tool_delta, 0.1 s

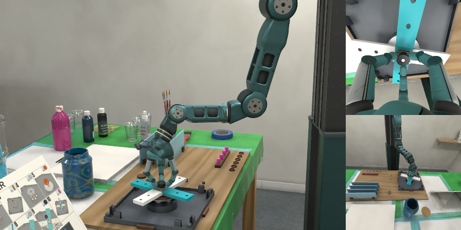R -56 636 1518, 0 100 0, 85 0 53, 33, tips 0 -26 152, 20 12 152, -21 12 152. Base. Camera 753, -1 25 97, 100 3 0

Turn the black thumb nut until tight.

R500500500500500452499t500502500i499500499m500501500 B500500500
